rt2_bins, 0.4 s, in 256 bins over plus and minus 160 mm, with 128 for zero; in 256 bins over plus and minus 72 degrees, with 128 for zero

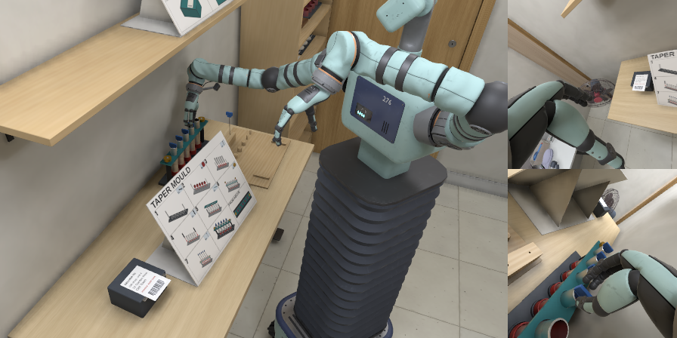R 381 -607 164, 6 -1 -100, 73 68 4, 20, tips 13 23 105, 20 55 105, 6 56 105. L 440 113 551, 0 0 -100, -100 0 0, 81, tips 13 10 103, 18 -89 104, 3 -90 105. Base. Camera 949 743 1067, -43 -67 -61, -86 51 5

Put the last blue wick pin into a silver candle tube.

0 108 128 153 128 129 125 183 128 128 128 128 128 128 128 128 128 128 128 128 128 128 128 0 128 128 128 128 128 128 128 128 128 128 128 128
